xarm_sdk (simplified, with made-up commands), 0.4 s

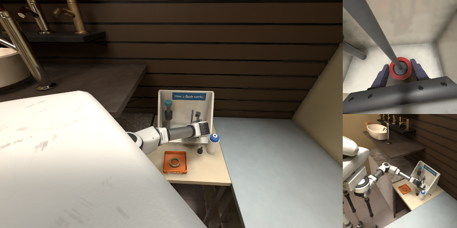R 722 475 902, 38 61 -70, 85 -53 0, 57. Base. Head 50 36. Camera 226 67 1493, 52 62 -59, 77 -64 0
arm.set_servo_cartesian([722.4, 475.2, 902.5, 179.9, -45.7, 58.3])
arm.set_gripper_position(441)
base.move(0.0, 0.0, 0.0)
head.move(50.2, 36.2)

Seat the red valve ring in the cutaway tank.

arm.set_servo_cartesian([722.2, 475.0, 900.6, 180.1, -45.6, 58.1])
arm.set_gripper_position(552)
